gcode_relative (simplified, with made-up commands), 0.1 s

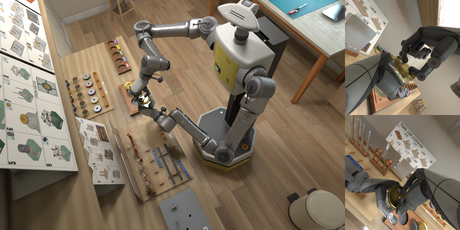R 589 -78 1066, -5 -7 -100, 98 20 -6, 6, tips 16 31 122, 20 59 119, 7 48 68, -11 46 60. L 572 -118 1027, -28 -96 -3, -96 28 -2, 20, tips 14 -21 134, 24 -64 130, 4 -51 128, -12 -57 127. Base. Camera 652 682 2061, -14 -50 -85, -91 40 -8

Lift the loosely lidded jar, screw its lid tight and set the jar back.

T1 G91 G1 X0.4 Y0.8 Z-0.2 A-0.4 B0.0 C-0.8 S0.0
T2 G91 G1 X0.0 Y0.0 Z0.0 A0.0 B0.0 C0.0 S5.2
